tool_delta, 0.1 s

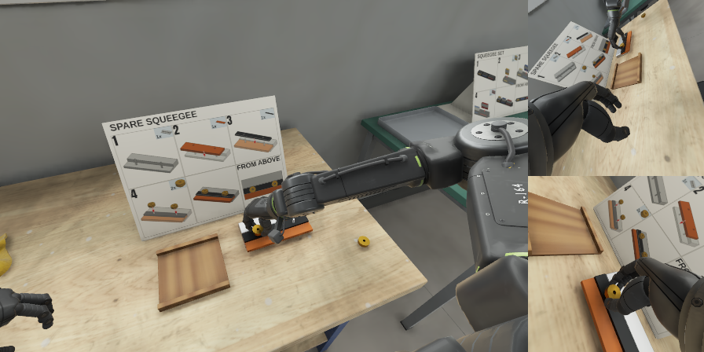R -14 504 342, 0 100 0, -82 1 58, 20, tips 12 24 104, 20 56 105, 5 57 105, -9 36 47, -18 35 42. L -353 412 96, 0 100 0, -57 0 -82, 34, tips 12 -16 104, 20 -62 105, 5 -62 105, -8 -34 56, -18 -33 50. Base. Head -20 43. Camera 1423, 0 68 73, 100 0 0

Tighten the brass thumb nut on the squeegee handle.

R499500498498500568485t503517495i499492498m500490497r500500500l500500500 L500500500500500500501t500500500i500501500m500500500r500500500l499500499 B500500500
